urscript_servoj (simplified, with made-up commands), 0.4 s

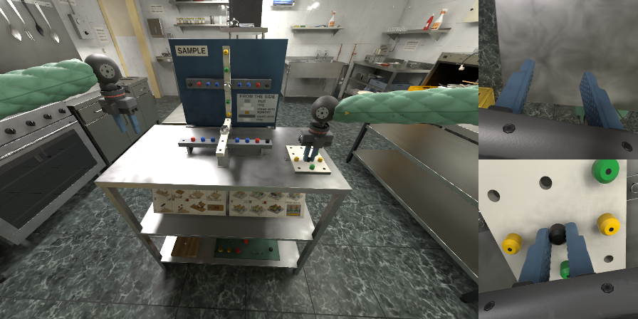R joints 118 55 -121 116 -79 77 -123, 690 -288 29, 0 0 -100, -3 -100 0, 17. L joints 107 67 -94 105 99 -98 -149, 724 442 142, 0 0 -100, -14 -99 0, 50. Torso joints 538. Camera 148 2 431, 80 1 -60, 1 -100 0
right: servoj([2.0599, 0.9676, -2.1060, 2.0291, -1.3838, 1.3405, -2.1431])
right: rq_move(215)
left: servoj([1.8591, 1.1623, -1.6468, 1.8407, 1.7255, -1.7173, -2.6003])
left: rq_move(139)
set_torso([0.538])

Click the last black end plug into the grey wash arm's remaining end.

right: servoj([2.0797, 0.9619, -2.0810, 2.0237, -1.3545, 1.3726, -2.1426])
right: rq_move(254)
